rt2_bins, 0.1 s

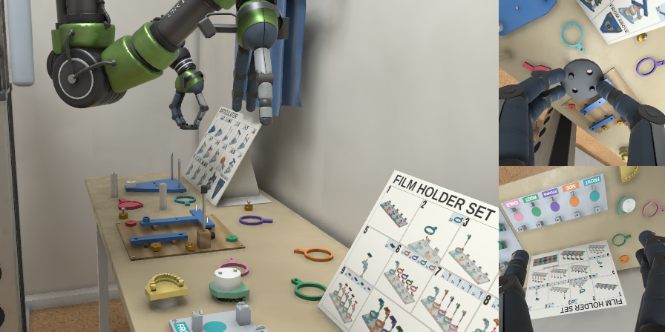R 301 -470 392, 0 1 -100, 14 99 1, 126, tips 0 -75 146, 12 74 147, -12 74 147. L 412 355 257, -1 0 -100, 69 -72 0, 36, tips 0 26 145, 12 -27 147, -12 -27 147. Base. Camera 12 -1219 481, 35 91 -22, 94 -35 3

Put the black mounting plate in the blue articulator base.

0 128 128 128 128 128 128 0 128 128 128 128 128 128 128 128 128 124 146 122 128 127 149 212 128 128 128 128 128 128 128 128 128 128 128 128
